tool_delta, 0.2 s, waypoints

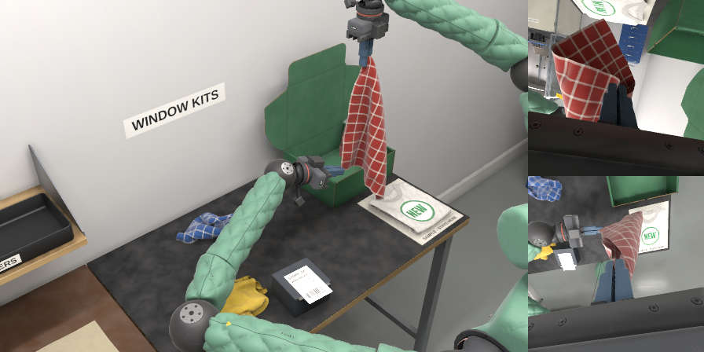R 255 676 1424, -1 100 -1, 75 1 66, 2. L 203 1002 1383, 83 28 47, -49 0 87, 1. Base. Camera 1223, -1 59 81, 100 2 0

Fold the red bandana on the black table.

R502496501500500500498 L502501498500500500499 B498496500
